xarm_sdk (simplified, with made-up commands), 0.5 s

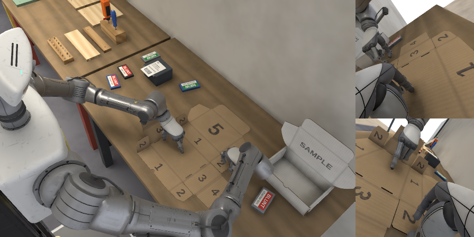R 676 -206 22, 2 16 -99, 13 98 16, 11, tips 17 31 122, 18 70 124, 7 47 80, -11 43 72. L 557 22 17, 1 -2 -100, -28 96 -2, 62, tips 10 5 134, 16 -101 137, 7 -47 73, -11 -44 65. Base. Camera 61 -603 1176, 41 49 -77, 79 -61 3
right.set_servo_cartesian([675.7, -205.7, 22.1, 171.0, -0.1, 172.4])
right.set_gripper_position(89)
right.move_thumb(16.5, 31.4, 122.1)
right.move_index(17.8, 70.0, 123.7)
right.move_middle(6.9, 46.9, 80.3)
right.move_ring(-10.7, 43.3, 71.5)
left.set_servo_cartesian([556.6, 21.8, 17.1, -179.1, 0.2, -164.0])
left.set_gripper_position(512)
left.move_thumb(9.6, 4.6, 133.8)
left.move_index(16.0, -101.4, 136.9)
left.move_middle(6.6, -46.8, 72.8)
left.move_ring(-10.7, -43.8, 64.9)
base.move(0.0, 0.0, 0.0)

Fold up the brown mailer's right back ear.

right.set_servo_cartesian([676.0, -203.4, 5.3, 171.0, -0.2, 172.9])
right.set_gripper_position(90)
right.move_thumb(16.3, 31.0, 122.2)
right.move_index(17.4, 70.2, 123.4)
right.move_middle(6.8, 47.0, 80.8)
right.move_ring(-10.5, 43.3, 72.1)
left.set_servo_cartesian([555.7, 22.4, 7.2, -178.7, -0.2, -164.1])
left.set_gripper_position(391)
left.move_thumb(9.6, -4.3, 134.6)
left.move_index(15.9, -97.6, 136.6)
left.move_middle(6.6, -47.8, 67.9)
left.move_ring(-10.7, -45.0, 60.8)
base.move(0.0, -0.1, 0.0)
